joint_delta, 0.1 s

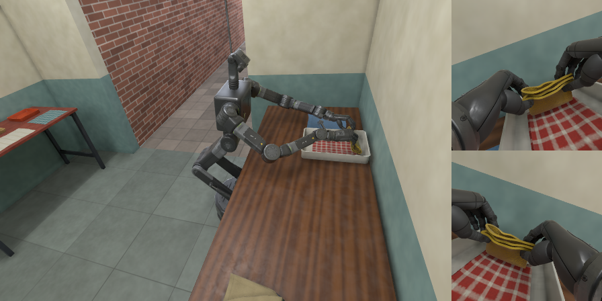R joints 59 18 -53 71 10 -29 61, 729 -41 100, 53 41 -74, 81 0 58, 7, tips 15 36 124, 22 57 126, 4 58 127, -12 49 121, -28 51 109. L joints 60 22 -58 73 7 -29 68, 726 56 100, 54 -40 -74, -81 0 -59, 7, tips 16 -37 124, 21 -60 126, 4 -58 125, -12 -52 122, -28 -54 109. Torso joints 250. Base. Camera 508 -1388 986, -33 75 -58, 94 31 -13

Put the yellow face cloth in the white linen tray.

R462506518535458498512493t501516494i499489496m500493497l501500500 L462507520535459494512493t500487495i500510497m499502499r500500500l500500500
